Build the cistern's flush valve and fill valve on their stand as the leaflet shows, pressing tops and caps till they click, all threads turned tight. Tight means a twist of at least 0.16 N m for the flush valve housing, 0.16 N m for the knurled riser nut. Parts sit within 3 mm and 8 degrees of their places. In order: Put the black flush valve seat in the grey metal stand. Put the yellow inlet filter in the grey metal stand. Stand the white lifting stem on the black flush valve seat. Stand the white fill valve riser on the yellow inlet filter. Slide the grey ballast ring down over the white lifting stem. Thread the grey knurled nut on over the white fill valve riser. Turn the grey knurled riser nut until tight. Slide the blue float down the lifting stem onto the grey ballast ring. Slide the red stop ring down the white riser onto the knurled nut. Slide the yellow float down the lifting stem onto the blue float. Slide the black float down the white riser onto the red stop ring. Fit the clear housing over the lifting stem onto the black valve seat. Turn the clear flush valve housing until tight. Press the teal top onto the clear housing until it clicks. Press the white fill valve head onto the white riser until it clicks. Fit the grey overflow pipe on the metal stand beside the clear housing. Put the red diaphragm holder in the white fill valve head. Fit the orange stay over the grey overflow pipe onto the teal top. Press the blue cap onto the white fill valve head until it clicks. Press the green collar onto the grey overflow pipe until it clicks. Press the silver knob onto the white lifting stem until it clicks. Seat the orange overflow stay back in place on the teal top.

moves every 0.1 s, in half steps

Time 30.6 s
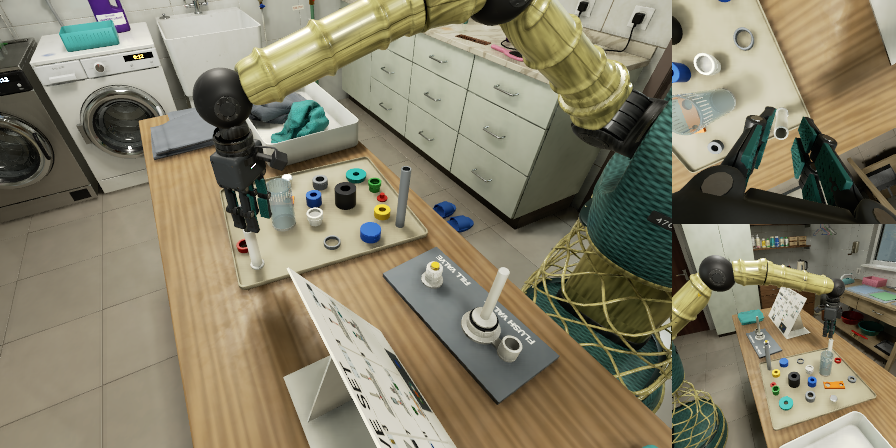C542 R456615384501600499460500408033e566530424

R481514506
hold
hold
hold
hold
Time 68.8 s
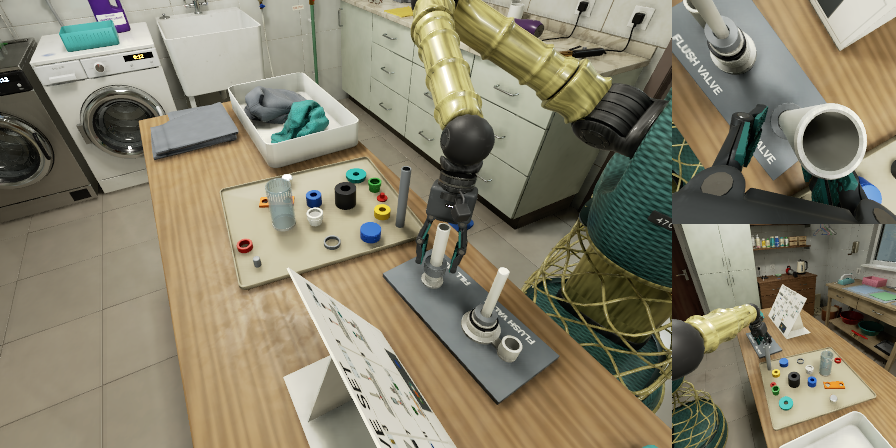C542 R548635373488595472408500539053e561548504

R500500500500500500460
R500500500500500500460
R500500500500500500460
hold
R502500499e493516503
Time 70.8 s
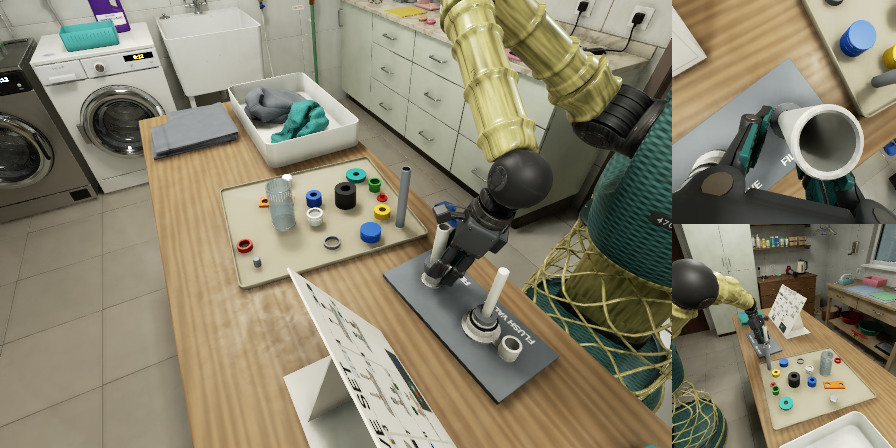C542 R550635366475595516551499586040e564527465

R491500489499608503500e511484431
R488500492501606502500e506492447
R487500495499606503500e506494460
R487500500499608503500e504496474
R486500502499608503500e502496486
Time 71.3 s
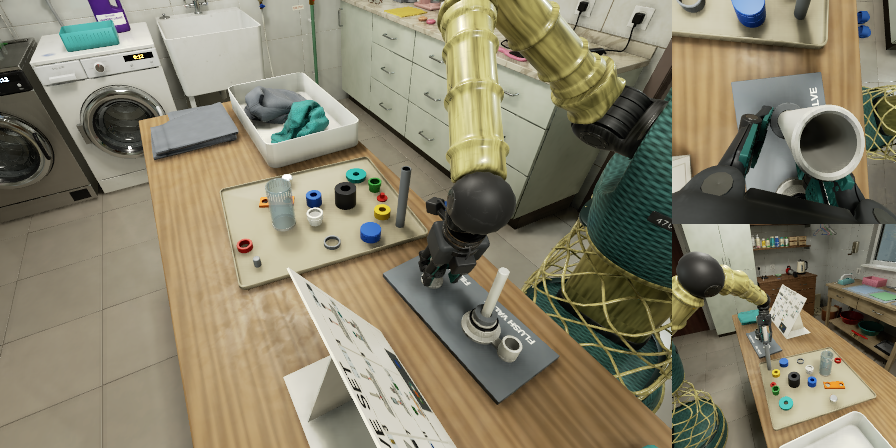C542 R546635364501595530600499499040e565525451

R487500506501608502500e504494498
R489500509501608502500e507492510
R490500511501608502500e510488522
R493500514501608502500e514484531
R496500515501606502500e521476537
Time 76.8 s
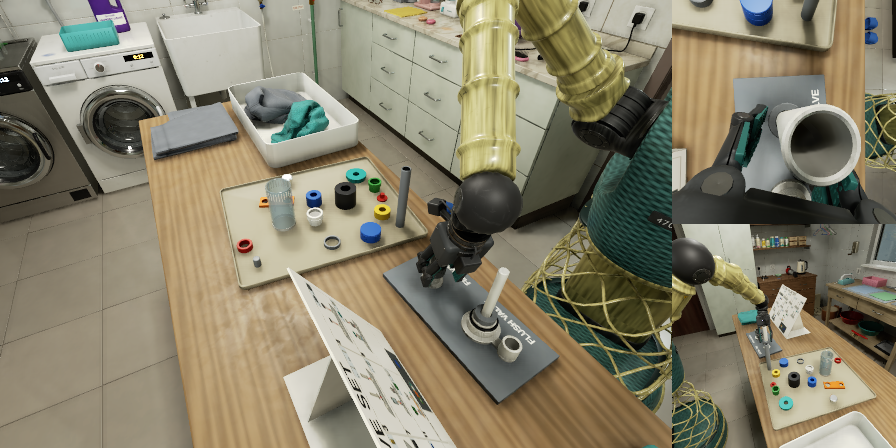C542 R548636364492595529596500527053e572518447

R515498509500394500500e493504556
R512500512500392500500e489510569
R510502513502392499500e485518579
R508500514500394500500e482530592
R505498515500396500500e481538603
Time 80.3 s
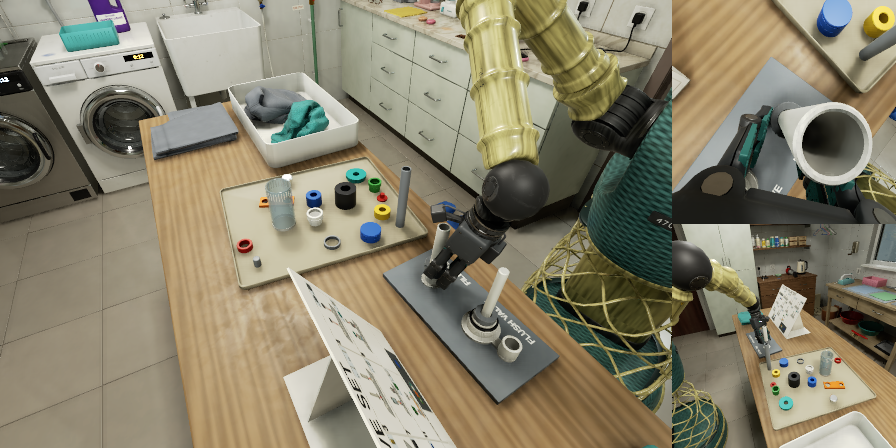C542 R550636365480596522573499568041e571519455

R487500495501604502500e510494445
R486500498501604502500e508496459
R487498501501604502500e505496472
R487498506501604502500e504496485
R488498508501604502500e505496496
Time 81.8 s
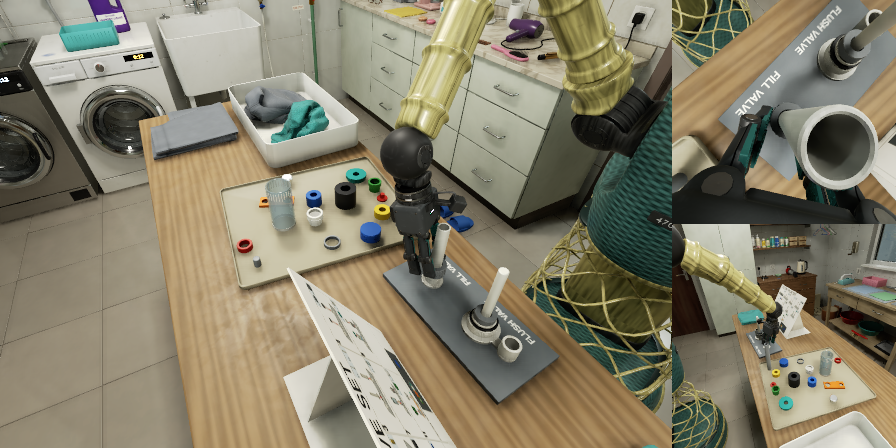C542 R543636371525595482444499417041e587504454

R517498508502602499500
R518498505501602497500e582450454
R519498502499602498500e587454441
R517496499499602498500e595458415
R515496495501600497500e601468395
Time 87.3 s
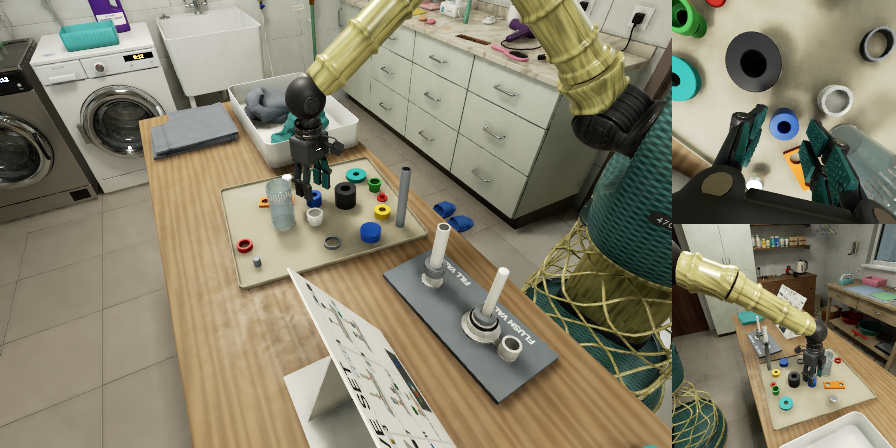C542 R484639437500600500435500424053e577514471

R501518497
R502514499
R502510499
hold
R500500500
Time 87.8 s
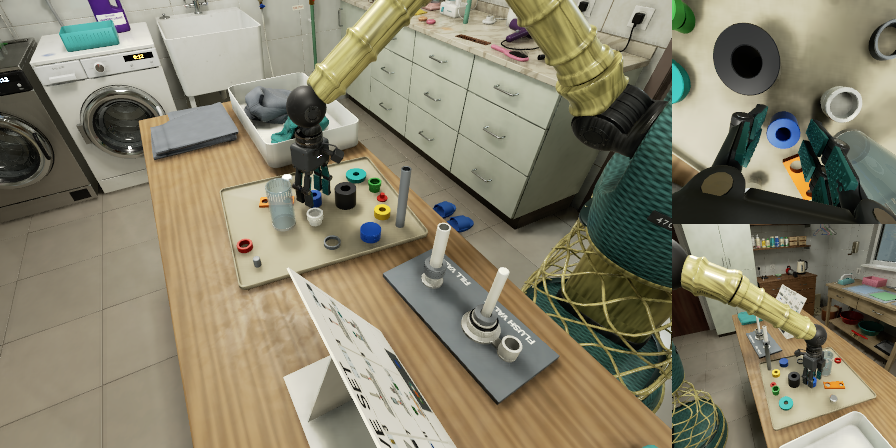C542 R484643437500600500435500424053e576515470

R500498500500498500460
R502500499500498500460
R502500499500500500460
R502500499500500500490
R500500500500500500490
R500500500500500500490
hold
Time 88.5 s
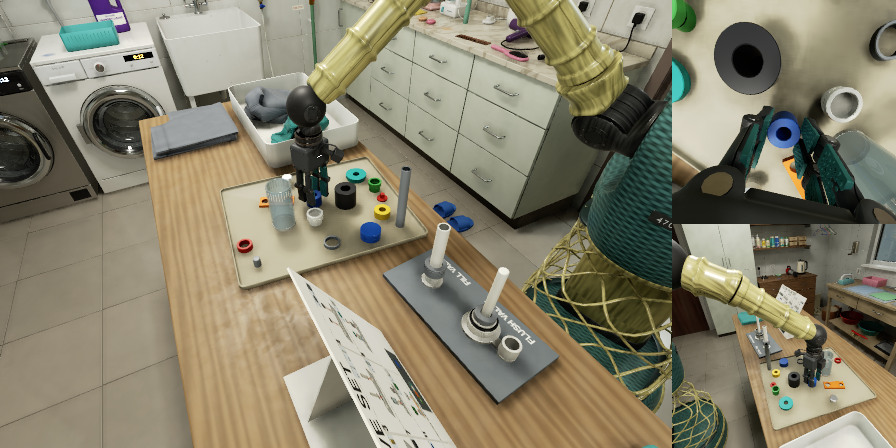C542 R483643437500600500435500424038e576515470

hold
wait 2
R502478499
R505456496
R517436479e532472499
R533428461e542462490
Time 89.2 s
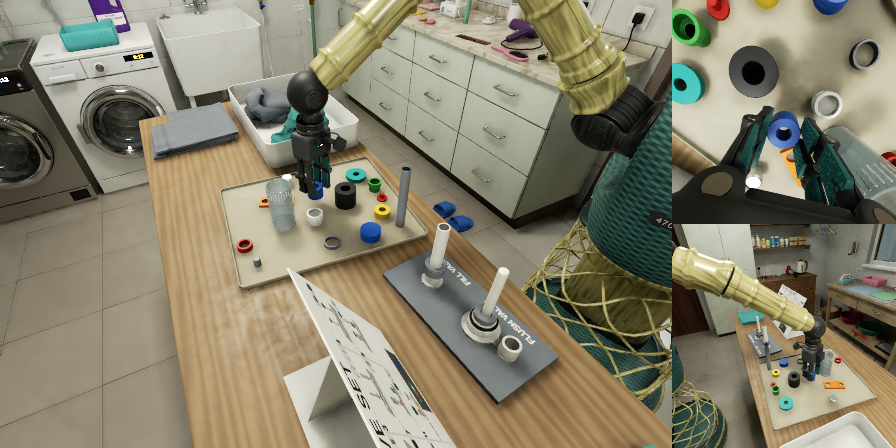C542 R486633434500600499435500424038e580511471

R547432444e547456477
R554438431e548458470
R558444425e549460467
R561450422e547464468
R563454421e546466466
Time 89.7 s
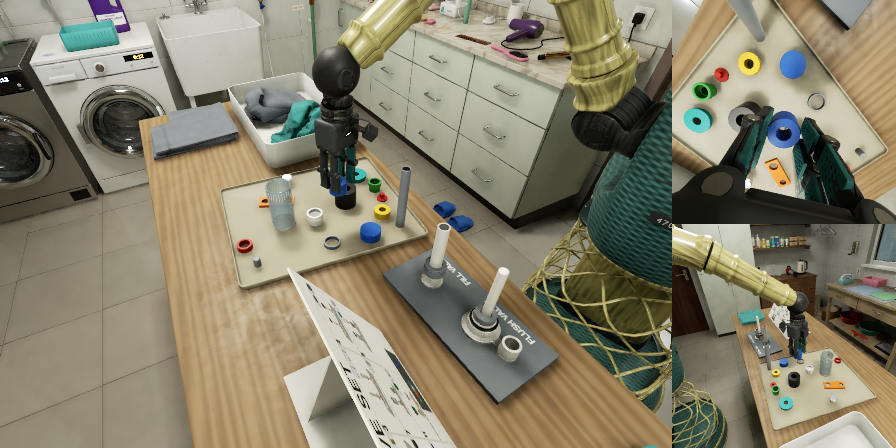C542 R501617415500600500435500424038e593500462

R565456420e545468464
R565458420e546470466
R565462420e545474464
R564464418e545478464
R564464418e543480463
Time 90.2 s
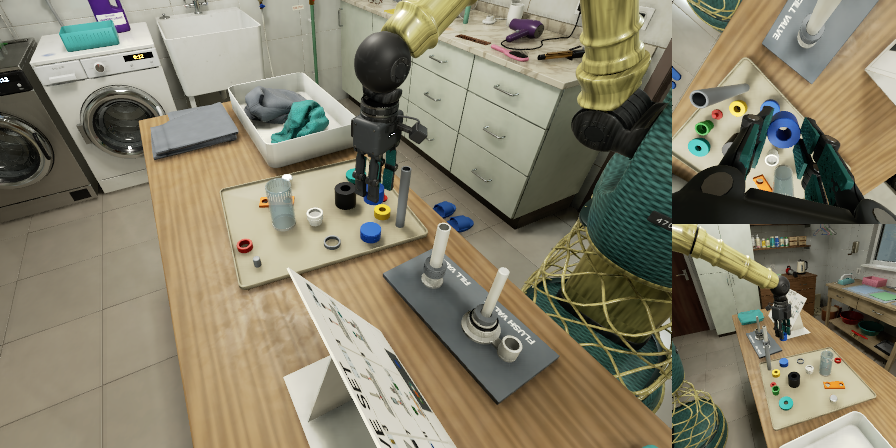C542 R519606393500600500435500424038e607492452

R566466417e543480463
R566468417e543482463
R566470417e542486461
R566472417e542488461
R568476417e539490460
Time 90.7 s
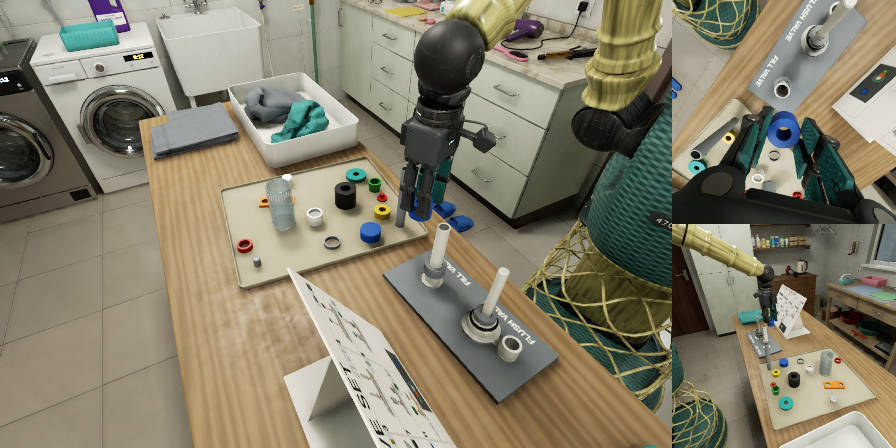C542 R536598372500600500435500424038e619487440

R567478415e538490458
R567480415e538494458
R568484417e536496459
R558492430e529498463
R544500443e519500469
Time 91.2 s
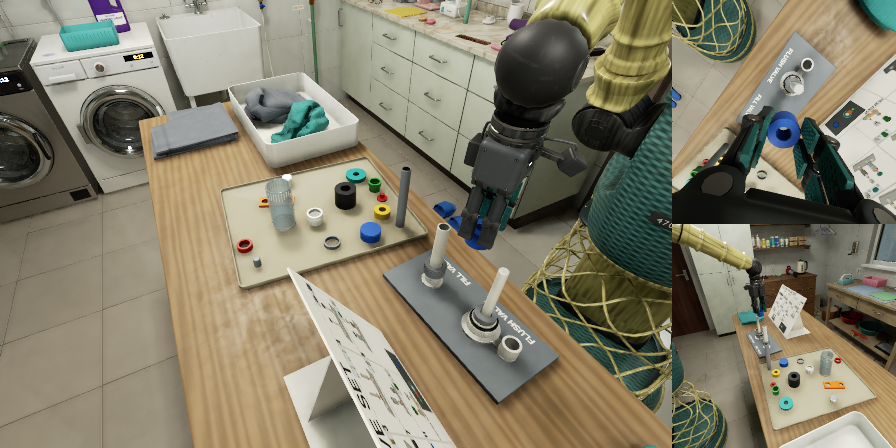C542 R555594349500600501435500424038e630485428

R530510460
R518516476
R508510490
R503504497
hold
hold
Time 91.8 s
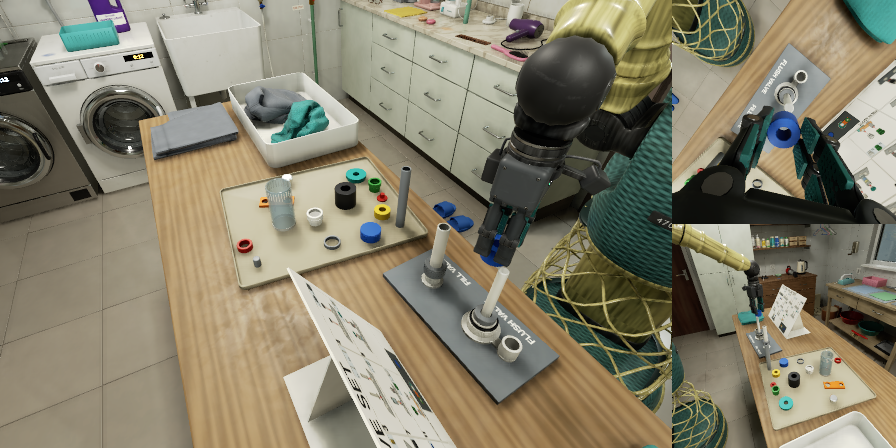C542 R559596344500600500435500424038e631486424

R512502488
R523506478
R520510482
R511512491
R504512498
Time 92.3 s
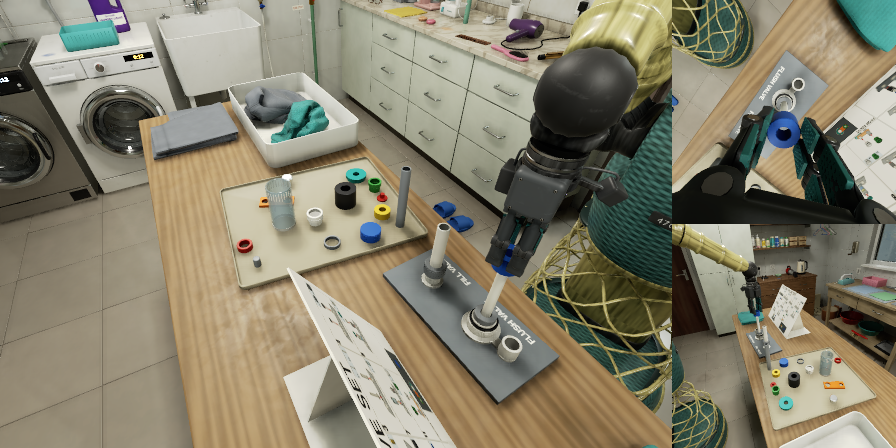C542 R562598340500600500435500424038e633486421

R502514499
R501518497
R501526497
R500536500
R501546502
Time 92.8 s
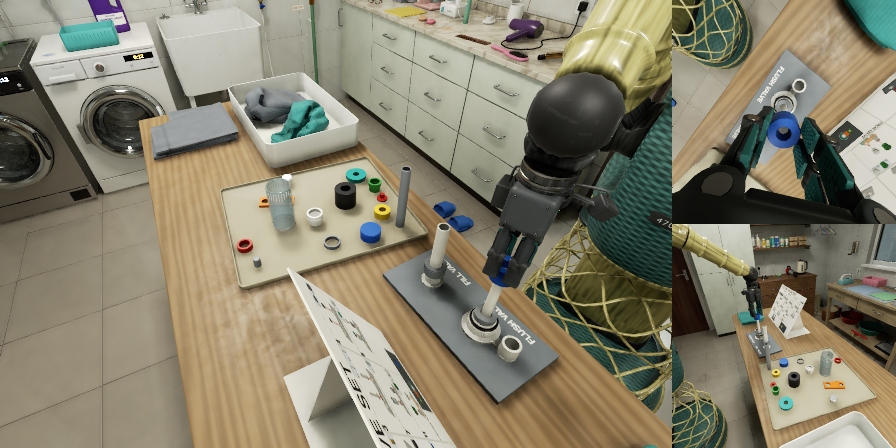C542 R562605340500600500435500424038e631487418

R500554500
R500560500e475514483
R500560500
R500558500
R502546499498500501500
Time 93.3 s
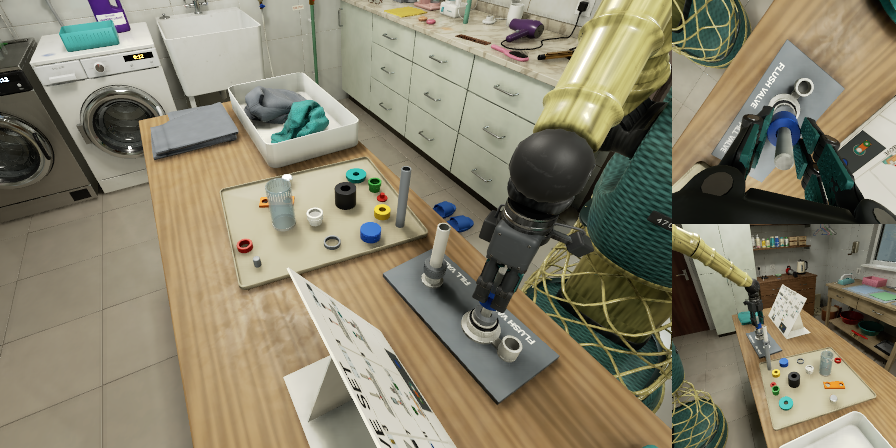C542 R562620341500600500435501424038e625491413

R502534499
R501524502
R500518500
R500512500
R500508500
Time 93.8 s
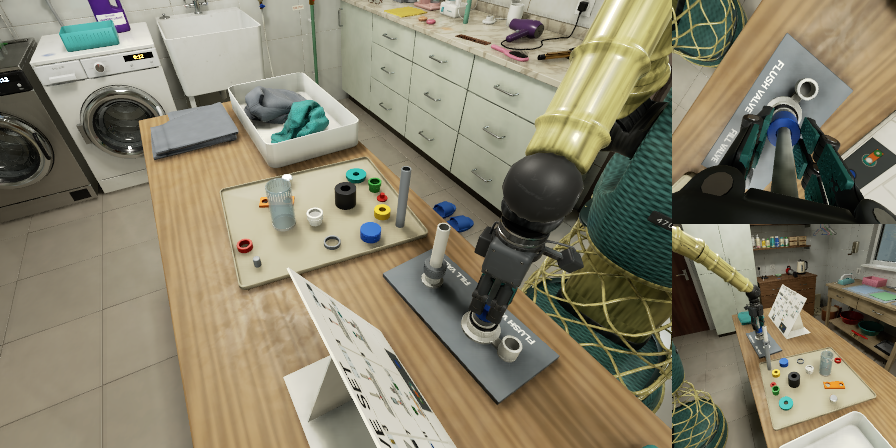C542 R562628340500600500435500424038e623493410

hold
hold
R500502500500500500514
hold
hold
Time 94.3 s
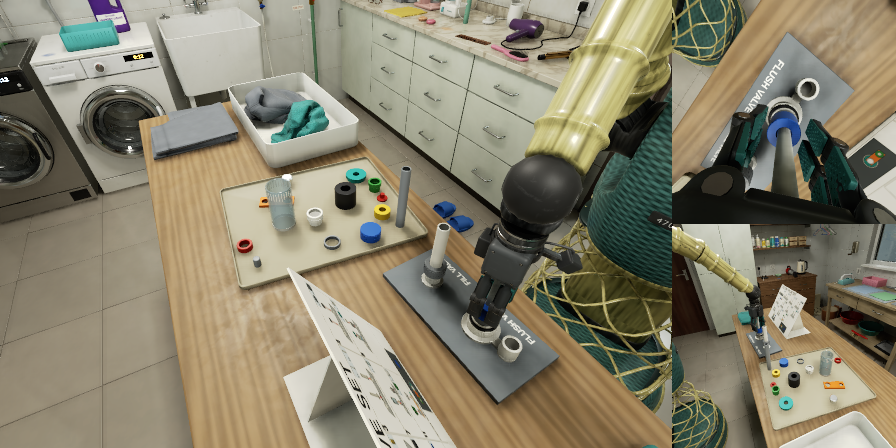C542 R562628340500600500435500424052e623493410

hold
R500488500
R498468501
R483456510500496500497
R454456525500488500500
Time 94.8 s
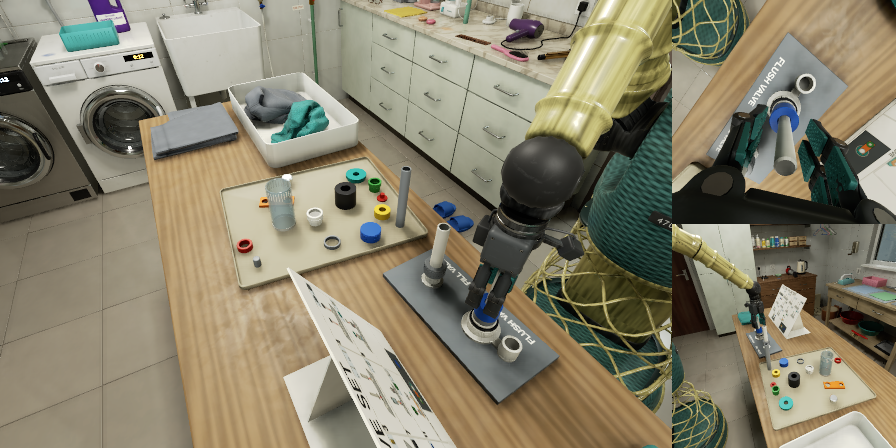C542 R559621342500600500437500422052e624492413

R425468538500480500500e449502552
R410484548500476500500e432512553
R405496552502476499500e429518548
R404502550501474502500e429524543
R403506548501474502500e431526542
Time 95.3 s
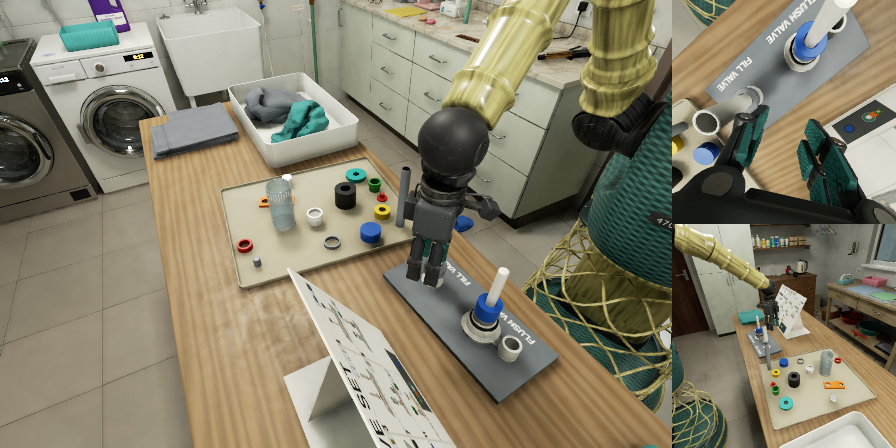C542 R534619355500600499457500410049e606495427

R402510551501474502500e433530541
R405512552501474502500e433534541
R406514549501476502500
R406516549500476500500
R406518549500474500500
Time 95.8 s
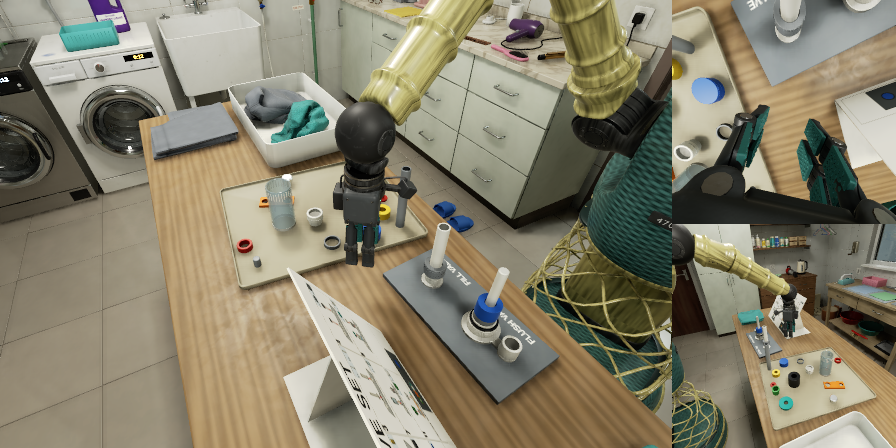C542 R507623369501600500481500402049e587505438

R404518550501474502500
R406520549501476502500e441550534
R408522548501476502500e441554534
R406524549501474502500e443554530
R405524548501474502500
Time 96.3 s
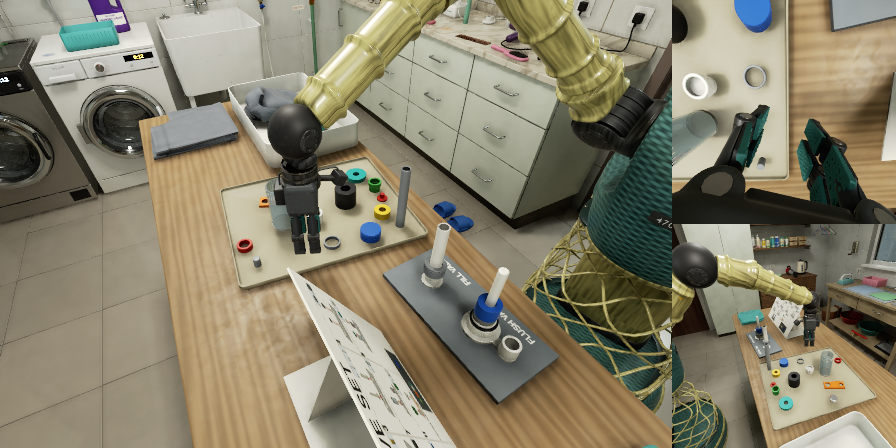C542 R480629383501600500505500400049e570520447

R407524547499476503500
R408526548499476503500
R410528548501476502500
R417528540501478502500
R432526533501482502500
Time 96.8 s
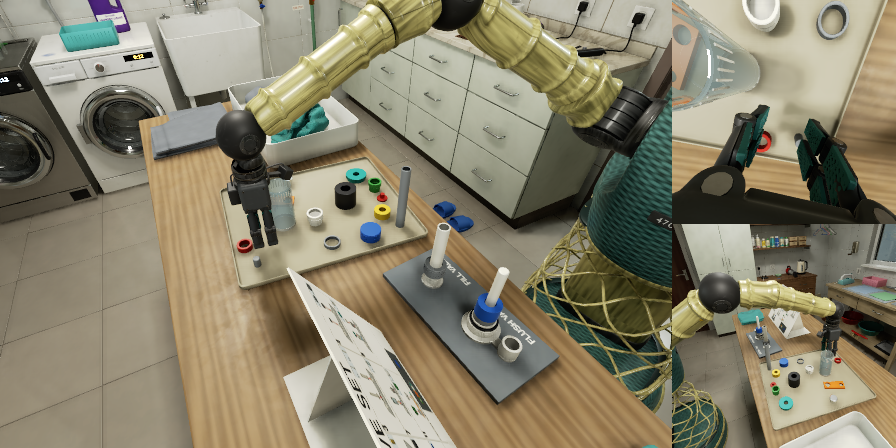C542 R456637396501600500527500404049e556538451

R450522525499486503500
R467518515499490503500e481536506
R481512506501494502500
R495506502
hold
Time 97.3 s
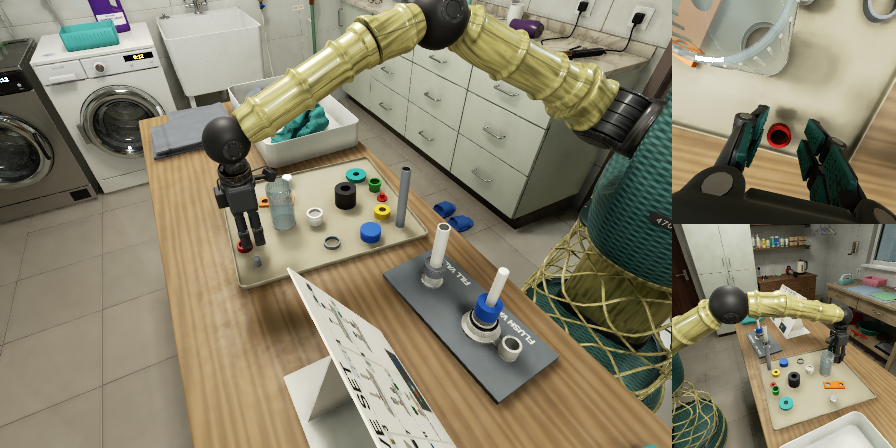C542 R449641400501600500534500406049e551547451

hold
hold
R497512499
R496522502
R498522501
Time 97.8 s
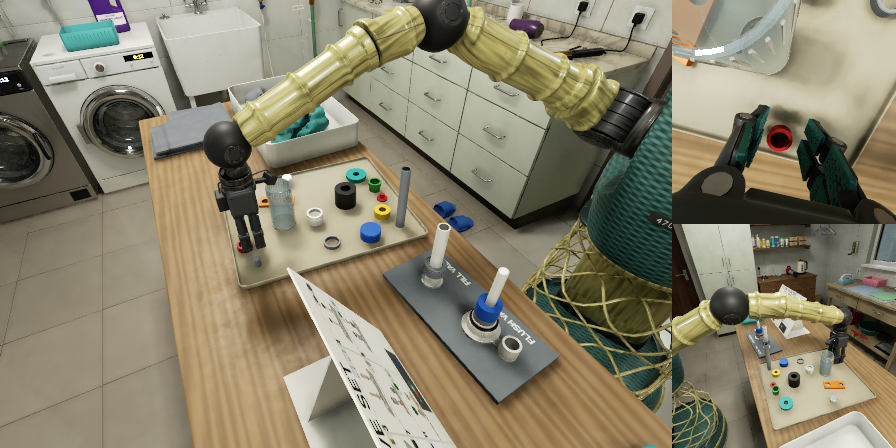C542 R448644400500600500534500406049e551548451

R500516500
R502512499
R502508499
hold
hold
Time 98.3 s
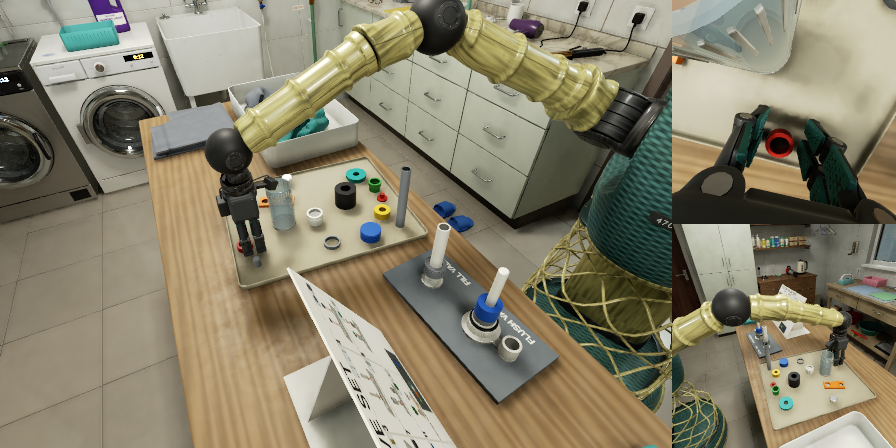C542 R448646400500600500534500406049e550549450

R502498499500500500460
R502498499500500500460
R502500499500500500460
R502498499500500500465
hold
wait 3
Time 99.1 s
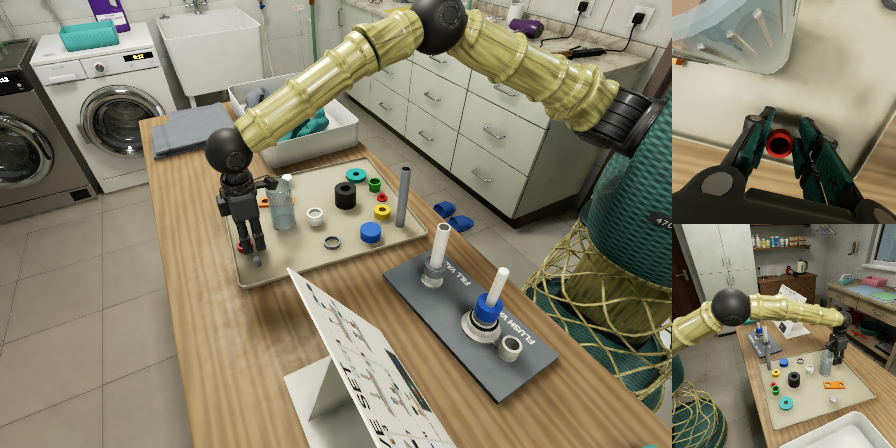C542 R448646400500600500534500406034e550549450

R504480498
R512460497
R534448489500502500500
R558446482
R573446478500502500500
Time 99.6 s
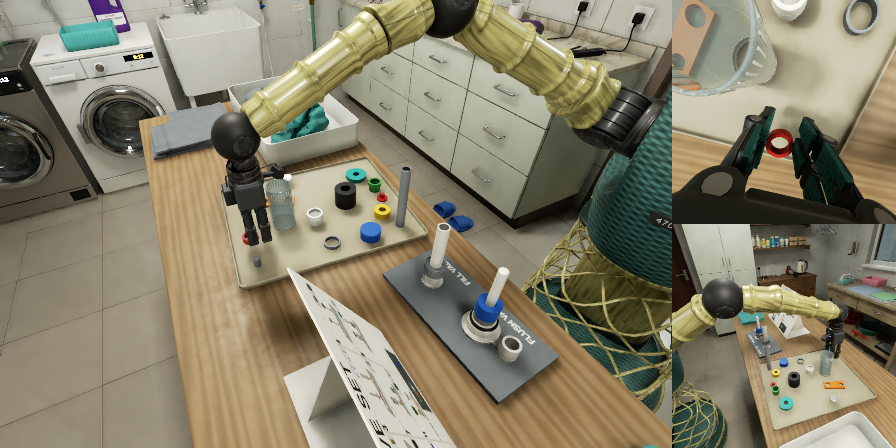C542 R453638398500600500533500406034e555540453

R582448474500504500500e544432520
R586452472e543436518
R586456472501504497500
R588458471
R590460470499504498500
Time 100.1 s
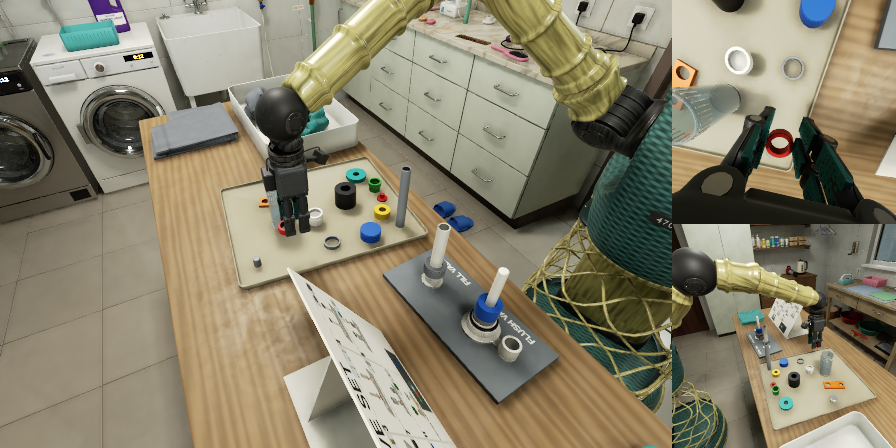C542 R479624390499600500530500405034e569521457

R592460469499504498500
R592460469499504498500e549452506
R590462470e549456506
R590464470501504497500e549456502
R591466468
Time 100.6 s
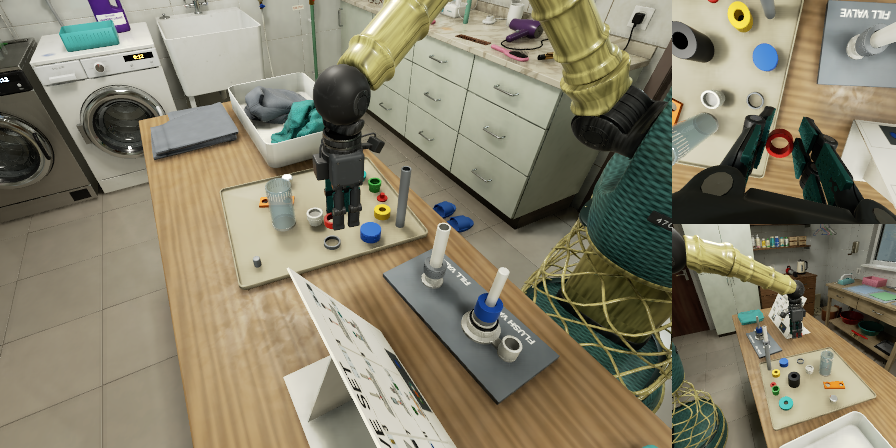C542 R504614382499600500526500403034e584507458

R593468467499504498500
R593468469
R593468469499504498500
R593470469e553468496
R592474469502504499500e549472497
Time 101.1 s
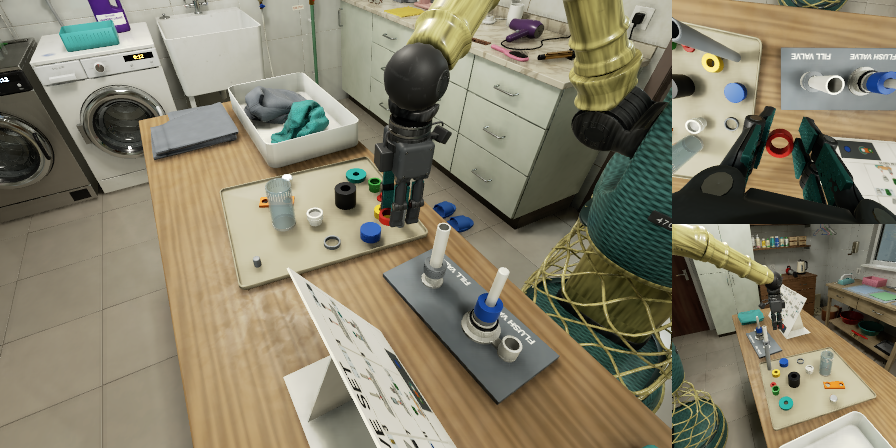C542 R527606375499600499523499403034e600495457

R578480473e542476496
R563486478499502498500e532480494
R546496481e522488495
R532502488
R515504495
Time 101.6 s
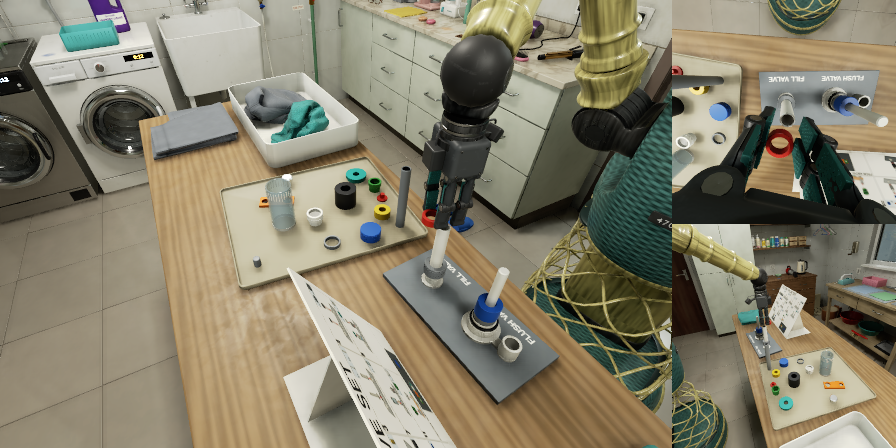C542 R545602369500600500521500402034e609490456

R504502498
hold
hold
R519502502
R533506505
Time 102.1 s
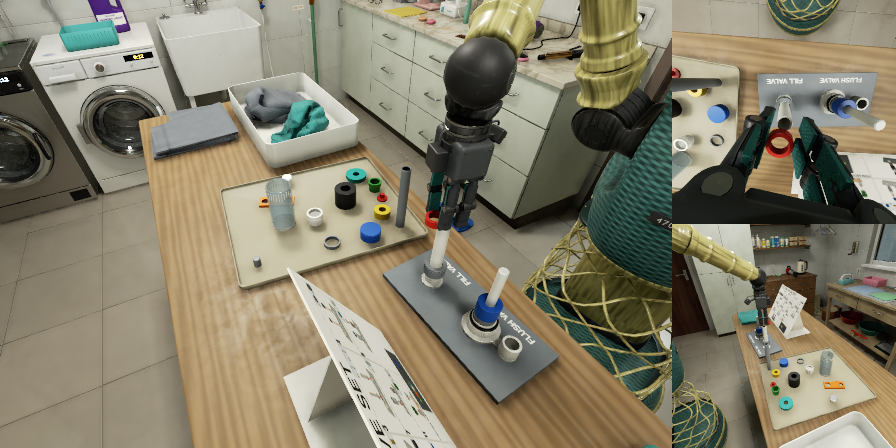C542 R547603369500600500521500402034e609490456

R528508505
R513510500
R504514500
R500516500
R500520500
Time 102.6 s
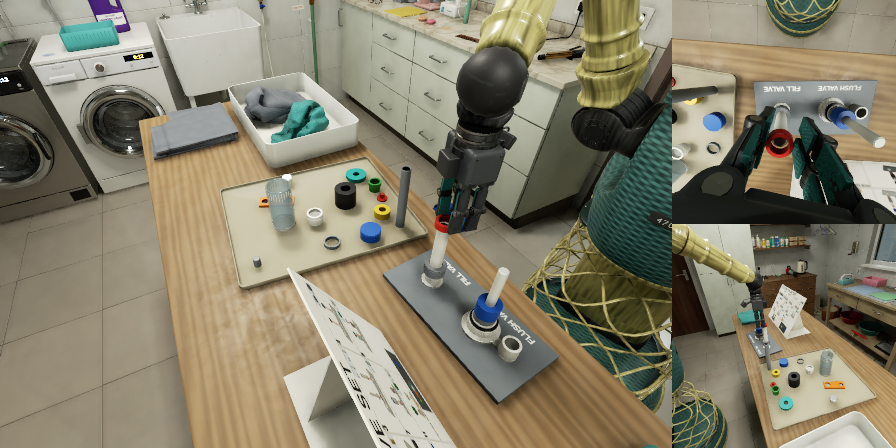C542 R551606369500600500521500402034e611489455

R500528500
R500542500
R502554499e479512483
R502562499e475514478
R500562500e476514476
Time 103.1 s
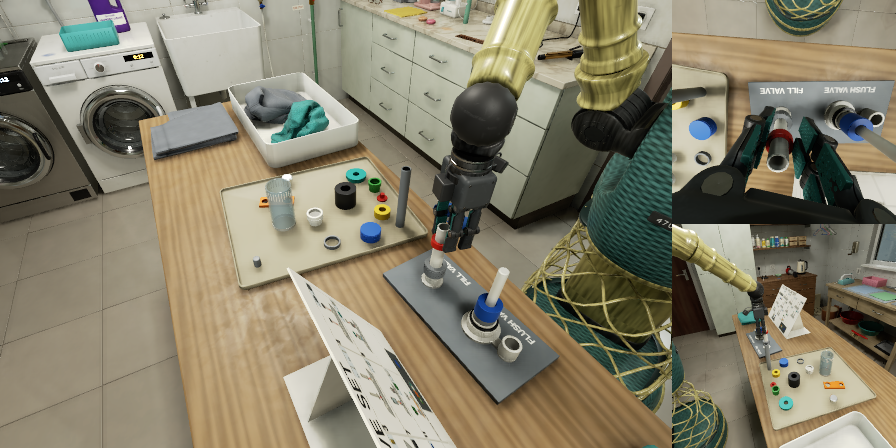C542 R551619369500600500521500402034e606492451

R500552500e479512479
R502538499e484510483
R502528499e488508488
R500520500
R500514500
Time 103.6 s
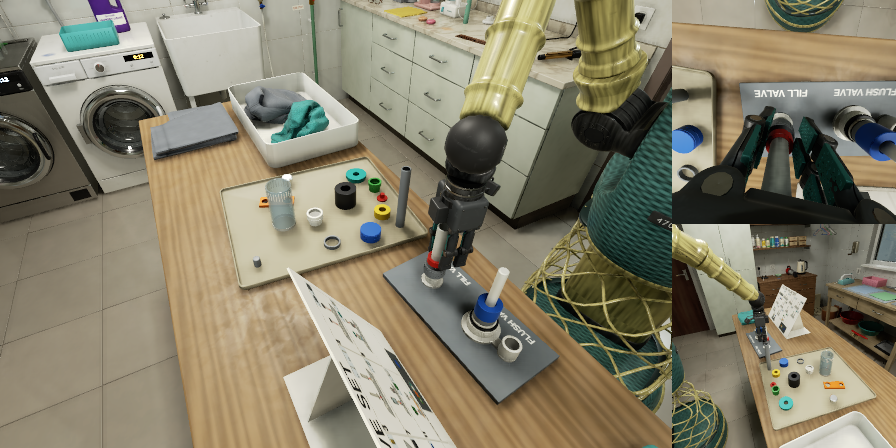C542 R551630369500600500521500402034e602495446

R502510499
R502506499
hold
hold
R500502500500502500513
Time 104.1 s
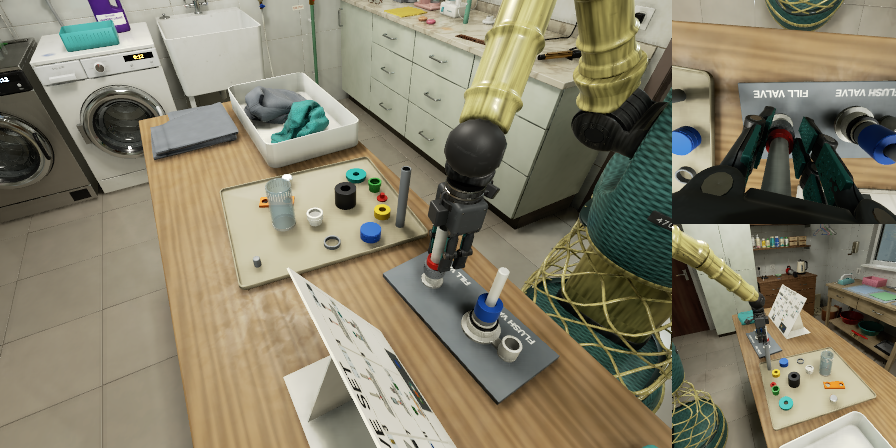C542 R551631369500600500521500402034e601495446

hold
hold
hold
R500488500
R502470499
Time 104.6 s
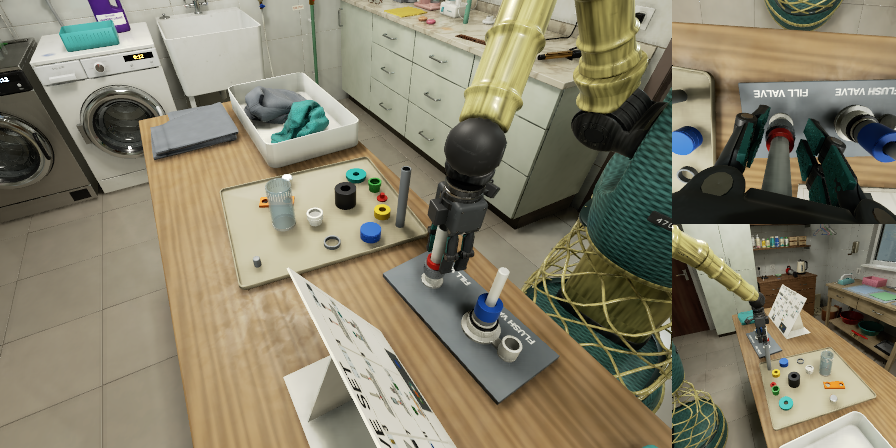C542 R551629369500600500520500402047e602494446

R503446501
R501424502
R499408503e528484542
R497402503
R493404519499504498505
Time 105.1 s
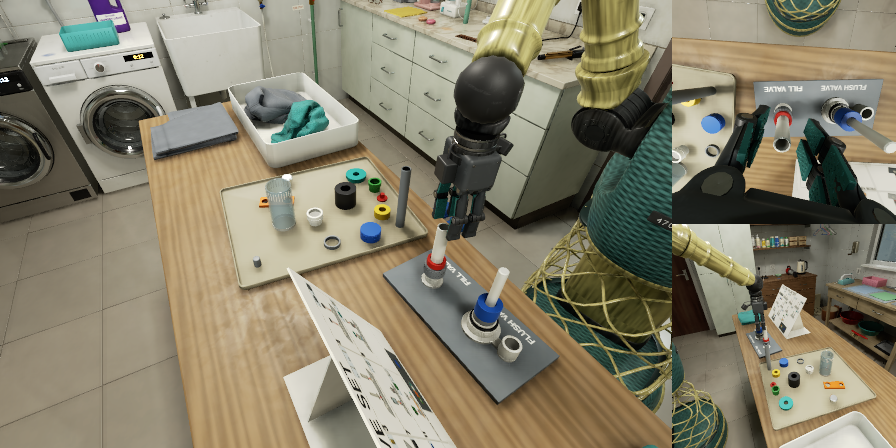C542 R550606371500600499520499402048e610490455

R484410538501512497500
R474424558502516499500
R466442575500520500500e525492555
R466462575500522500500e496508574
R472482563502518499500e455536599
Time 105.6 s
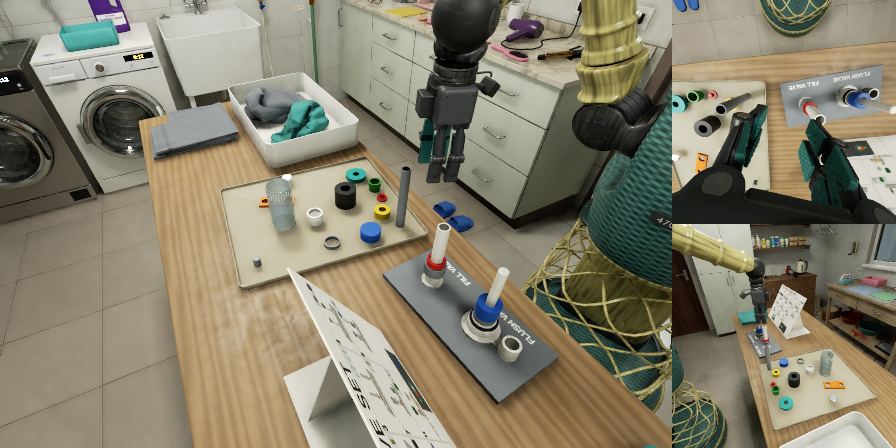C542 R543590388500600499503499400052e616488472

R474494554502514499500e433556609
R475498551502514499500e434562607
R476500557501518502500e434570607
R470508569501520502500e435584613
R465520577502520499500e438596610
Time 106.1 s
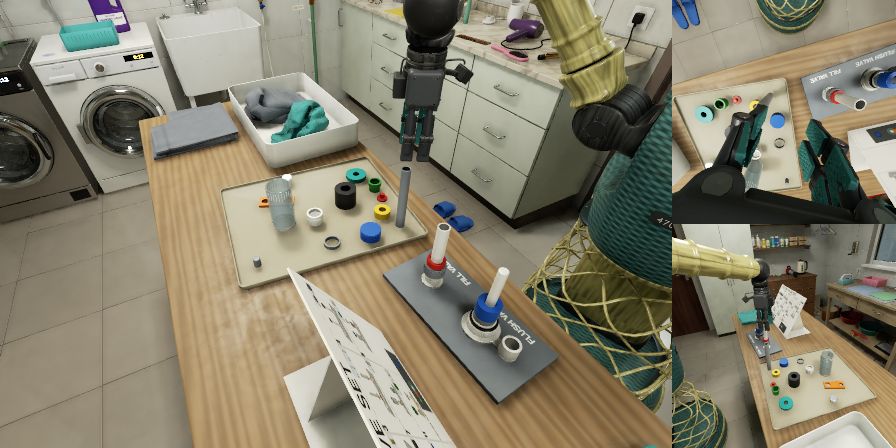C542 R535590405500600499487499401052e598507503

R463534583501522497500e444604604
R465550577500522500500e447612596
R471566566500520500500e445622587
R479584551502514499500e442628570
R486598528502508499500e442628551
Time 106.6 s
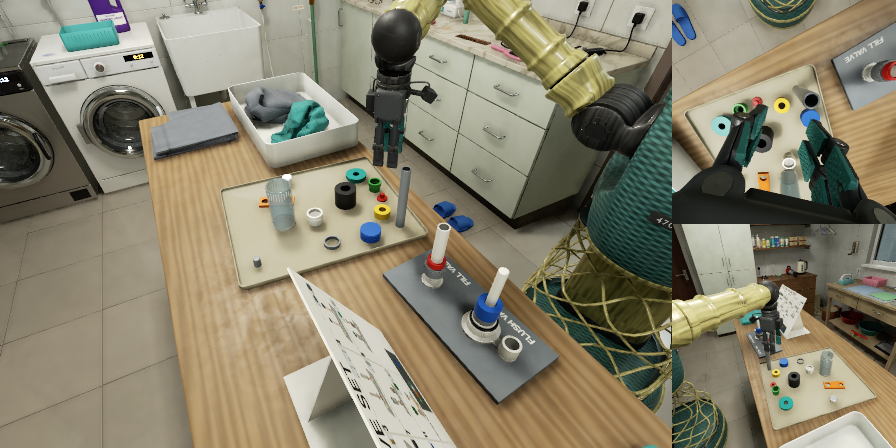C542 R527608423500600499470499405052e582539529

R496602511e447620533
R501602502e453614523
R502596499e466586513
R502582499e483546506
R502562499e492520501
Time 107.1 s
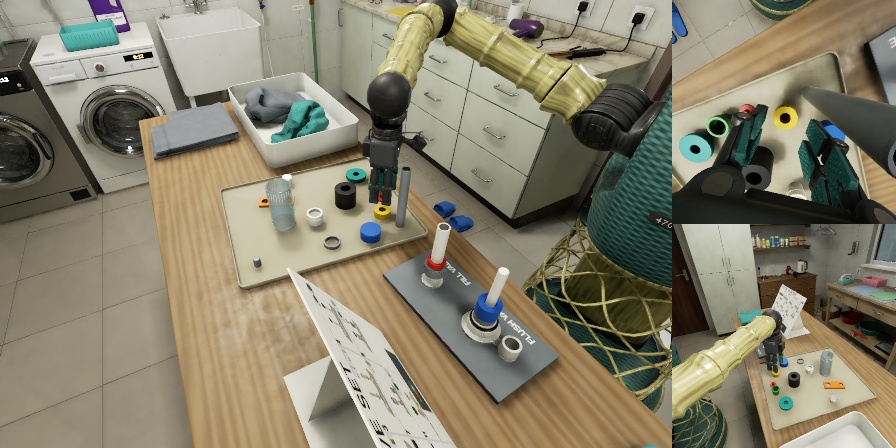C542 R526634424501600500469500405052e572565534

R504544498e496512500
R502530499e496512500
R500514500
hold
hold
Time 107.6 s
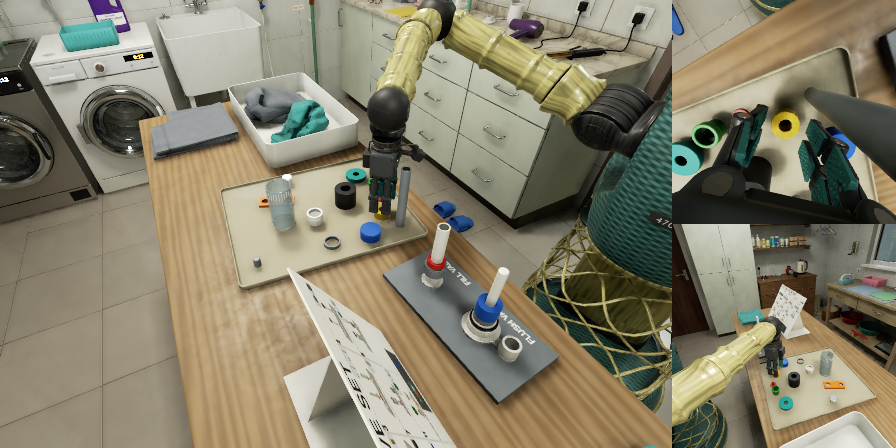C542 R526639424500600499469500405052e571567534

hold
hold
R501512497
R501522497
R501524497
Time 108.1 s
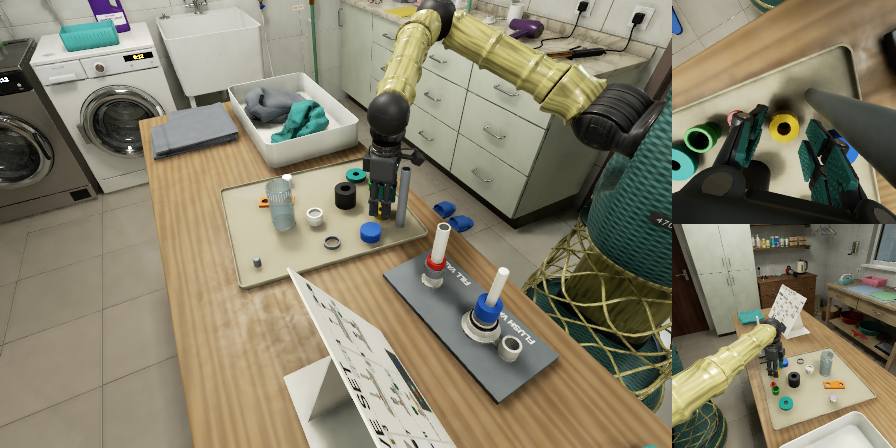C542 R526642423500600499469500405052e570567534

R502520499
R502516499
R502512499
hold
hold
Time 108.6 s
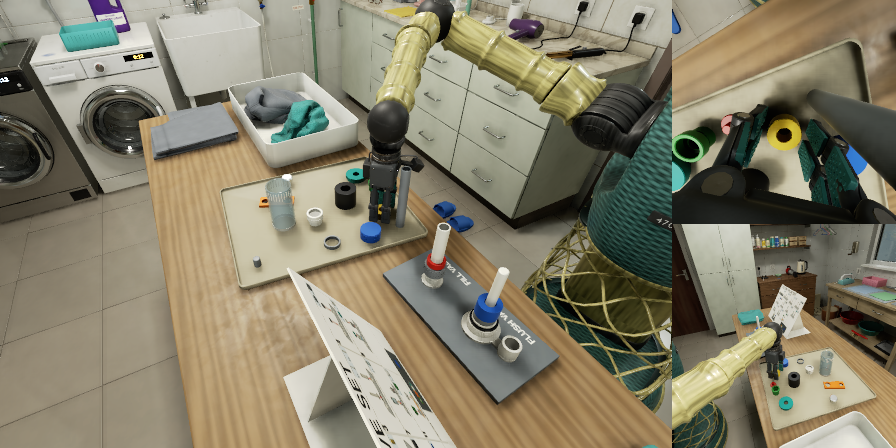C542 R527646423500600499469500405052e570568533

R499498498501500502460
R499498498501500502460
R502500499500500500460
R502500499500500500462
hold
hold
